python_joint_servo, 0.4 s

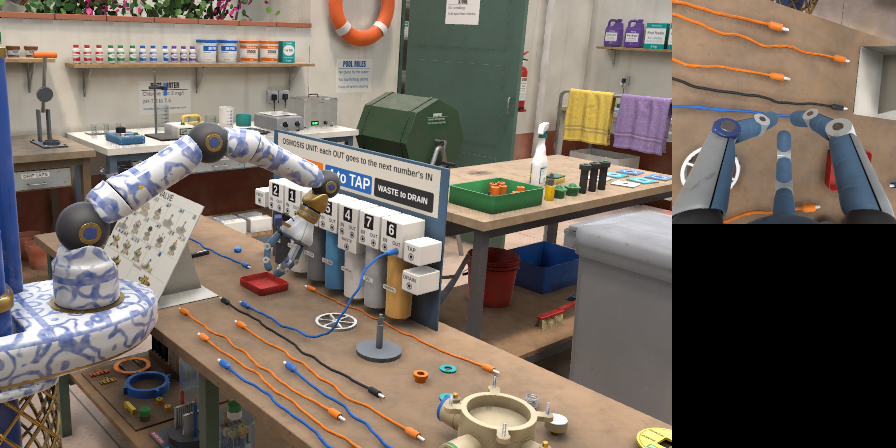R joints 5 54 -10 65 9 94 -85, 519 -72 137, -50 14 -85, 33 94 -5, 18, tips 0 -17 146, 15 8 146, -15 9 147. Torso joints 517. Base. Camera -481 -1533 741, 61 75 -26, 78 -62 4
arm.servo_j([0.084, 0.936, -0.181, 1.127, 0.161, 1.641, -1.485])
arm.gripper.move(0.018)
arm.move_thumb(0.000, -0.017, 0.146)
arm.move_index(0.015, 0.008, 0.146)
arm.move_middle(-0.015, 0.009, 0.147)
torso.move(0.517)
base.move(0.000, 0.000, 0.000)

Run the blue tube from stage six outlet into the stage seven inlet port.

arm.servo_j([0.228, 0.909, -0.144, 1.358, 0.511, 1.464, -1.419])
arm.move_thumb(0.000, -0.016, 0.146)
arm.move_index(0.015, 0.009, 0.146)
arm.move_middle(-0.015, 0.008, 0.147)
